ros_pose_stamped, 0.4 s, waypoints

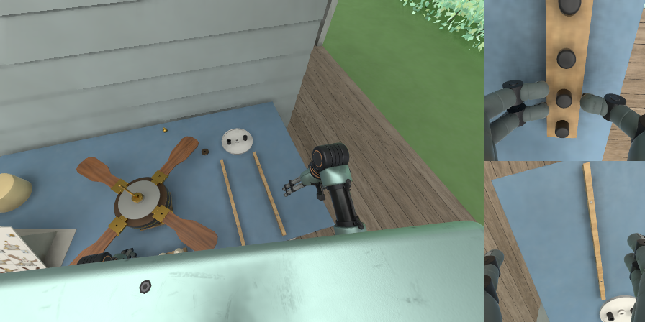R 357 -270 247, 0 0 -100, 0 100 0, 126, tips 0 -75 146, 12 74 147, -12 74 147. L 176 438 22, 0 0 -100, -99 -17 0, 29, tips 0 24 130, 12 -22 130, -12 -22 130. Base. Camera 117 -6 917, 50 -5 -87, -10 -99 0
right_pose: {position: {x: 0.3575, y: -0.2702, z: 0.2466}, orientation: {x: 0.000, y: -1.000, z: 0.000, w: 0.001}}
right_gripper: {position: 0.1261}
right_thumb: {thumb_x: 0.0000, thumb_y: -0.0749, thumb_z: 0.1456}
right_index: {index_x: 0.0115, index_y: 0.0737, index_z: 0.1467}
right_middle: {middle_x: -0.0115, middle_y: 0.0737, middle_z: 0.1467}
left_pose: {position: {x: 0.1759, y: 0.4376, z: 0.0224}, orientation: {x: -0.763, y: 0.646, z: 0.001, w: 0.000}}
left_gripper: {position: 0.0285}
left_thumb: {thumb_x: 0.0000, thumb_y: 0.0237, thumb_z: 0.1298}
left_index: {index_x: 0.0115, index_y: -0.0219, index_z: 0.1305}
left_middle: {middle_x: -0.0115, middle_y: -0.0220, middle_z: 0.1305}
base: {forward: 0.0000, left: 0.0000, turn_left: 0.000}

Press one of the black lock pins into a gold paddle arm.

right_pose: {position: {x: 0.3575, y: -0.2701, z: 0.2467}, orientation: {x: 0.000, y: -1.000, z: 0.000, w: 0.001}}
right_index: {index_x: 0.0115, index_y: 0.0736, index_z: 0.1468}
right_middle: {middle_x: -0.0115, middle_y: 0.0736, middle_z: 0.1468}
left_pose: {position: {x: 0.1756, y: 0.4373, z: 0.0225}, orientation: {x: -0.765, y: 0.644, z: -0.003, w: -0.001}}
left_gripper: {position: 0.0160}
left_thumb: {thumb_x: 0.0000, thumb_y: 0.0194, thumb_z: 0.1298}
left_index: {index_x: 0.0115, index_y: -0.0139, index_z: 0.1304}
left_middle: {middle_x: -0.0115, middle_y: -0.0139, middle_z: 0.1304}
base: {forward: 0.0000, left: -0.0002, turn_left: 0.000}
